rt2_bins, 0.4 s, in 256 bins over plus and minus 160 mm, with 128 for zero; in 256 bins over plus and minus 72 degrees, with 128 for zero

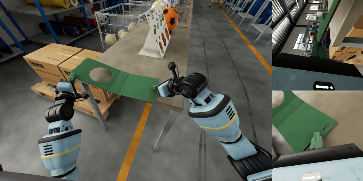R 613 -52 818, 57 50 -66, 66 -75 1, 0. L 604 373 861, 97 22 9, 4 22 -98, 2. Base. Camera 223 9 1205, 67 7 -73, 11 -99 0

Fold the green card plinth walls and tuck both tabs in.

0 128 128 128 128 128 128 255 123 102 183 171 120 126 255 128 128 128
